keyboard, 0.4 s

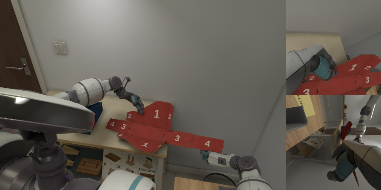R 382 1057 801, 9 60 80, -99 -5 15, 55, tips 22 21 153, 29 95 155, 6 96 154. L -8 984 1076, 53 52 -67, -35 -59 -73, 0, tips 21 -47 152, 30 -63 154, 5 -65 154. Base. Camera 1913, 0 62 78, 100 0 0

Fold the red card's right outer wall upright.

R> a2 r11 k5 e2 j4 L> d3 f40 s1 i6 q1 j1
